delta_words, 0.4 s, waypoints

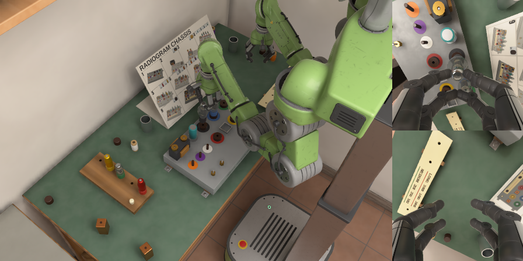R 276 1192 1257, 0 100 0, -100 0 5, 42, tips 18 -29 146, 18 29 147, -18 29 146, -18 -29 147. L 52 1140 961, 0 100 1, -55 0 84, 15, tips 19 15 145, 18 -16 145, -18 -5 143, -18 5 143. Base. Camera 1341, 1 81 59, 100 -1 0

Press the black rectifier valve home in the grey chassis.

R right 0 tipaway 0 close 1t500500500i500501500m500500500r500501500 L down 2 near 1 tipnear 1 close 14t500467481i501546468m500536471r500464471 B500500500
